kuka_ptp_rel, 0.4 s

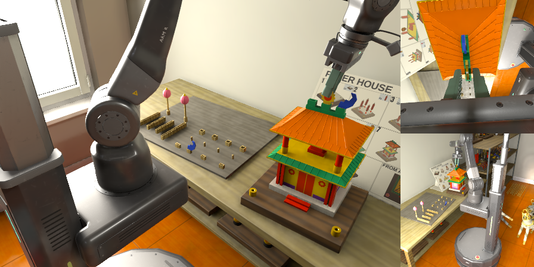R joints 36 36 66 9 86 48, 463 -331 341, -2 21 -98, -100 -8 1, 18. Torso joints 416. Base. Camera -261 -605 651, 61 61 -52, 70 -72 -2

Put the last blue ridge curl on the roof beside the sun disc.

PTP_REL {A1 -1.97, A2 -3.97, A3 2.02, A4 0.80, A5 2.13, A6 2.26}
GRIP(24.4)
